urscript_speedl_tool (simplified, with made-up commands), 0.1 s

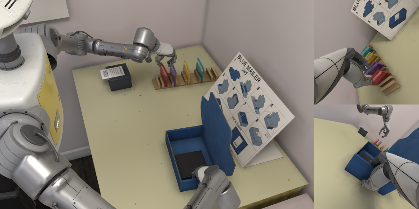R 163 1052 617, -6 97 23, -24 -24 94, 16, tips 16 34 134, 25 67 136, 6 67 135, -11 67 131. L 42 919 1199, -7 94 33, -97 1 -23, 29, tips 15 -28 134, 26 -73 135, 7 -73 136, -11 -44 72. Base. Camera 1074, 0 71 71, 100 -1 0

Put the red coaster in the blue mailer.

right: speedl(in_tool([-0.001, 0.004, 0.001, 0.00, 0.00, 0.00]), a=5)
right: rq_move(216)
right: set_thumb([0.000, 0.000, 0.000])
right: set_index([0.000, 0.000, 0.000])
right: set_middle([0.000, 0.000, 0.000])
right: set_ring([0.000, 0.000, 0.000])
left: speedl(in_tool([-0.056, -0.020, 0.040, -0.05, 0.00, -0.12]), a=5)
left: rq_move(185)
left: set_thumb([0.000, 0.000, 0.000])
left: set_index([0.000, 0.000, 0.000])
left: set_middle([0.000, 0.000, 0.000])
left: set_ring([0.000, 0.000, 0.000])
set_base([0.000, 0.000, 0.00])
